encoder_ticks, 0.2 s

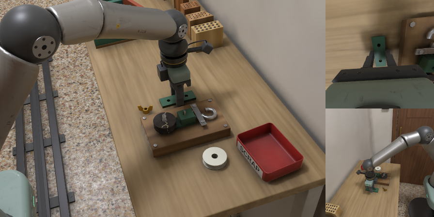R joints -15 36 12 83 -8 61 29, 580 228 854, 0 0 -100, 0 -100 0, 33. Torso joints 384. Camera 360 -542 1552, 16 72 -68, 95 -29 -8
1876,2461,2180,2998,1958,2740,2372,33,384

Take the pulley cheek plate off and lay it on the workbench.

1876,2461,2180,2998,1958,2740,2372,48,384
